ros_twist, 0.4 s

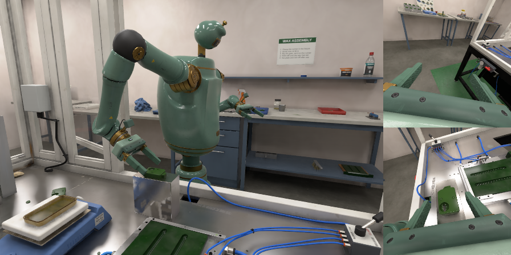R 48 -505 170, 82 1 -58, 1 -100 0, 80. L 307 308 222, 80 -49 -34, -53 -85 -3, 110. Base. Camera 427 -1114 459, -35 91 -22, 93 36 0

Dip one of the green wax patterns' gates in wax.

right_twist: {linear: {x: 0.016, y: 0.000, z: -0.023}, angular: {x: 0.00, y: 0.00, z: 0.00}}
right_gripper: {position: 0.080}
left_twist: {linear: {x: 0.000, y: 0.000, z: 0.000}, angular: {x: 0.00, y: 0.00, z: 0.00}}
left_gripper: {position: 0.110}
cmd_vel: {linear: {x: 0.000, y: 0.000}, angular: {z: 0.000}}
